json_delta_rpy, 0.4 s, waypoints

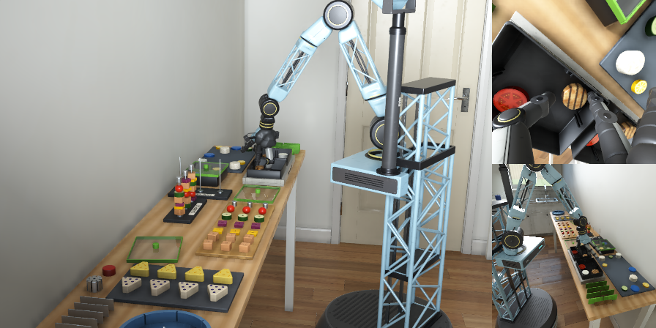R 547 193 929, 19 -8 -98, 89 -40 21, 59, tips 0 -47 176, 30 126 155, 0 36 192, -30 126 155. Base. Camera -1099 2315 1688, 61 -75 -27, -77 -63 0

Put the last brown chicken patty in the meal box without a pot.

{"arm": {"position": {"x": 0.7, "y": -1.3, "z": 30.3}, "rotation": {"roll": 0.0, "pitch": -0.1, "yaw": 0.0}, "grip": 0.37, "thumb": {"thumb_x": 0.0, "thumb_y": 2.5, "thumb_z": 0.7}, "index": {"index_x": 0.0, "index_y": -0.2, "index_z": 0.0}, "middle": {"middle_x": 0.0, "middle_y": 0.4, "middle_z": 0.0}, "ring": {"ring_x": 0.0, "ring_y": -0.3, "ring_z": 0.0}}, "base": {"forward": 0.1, "left": 0.0, "turn_left": 0.0}}
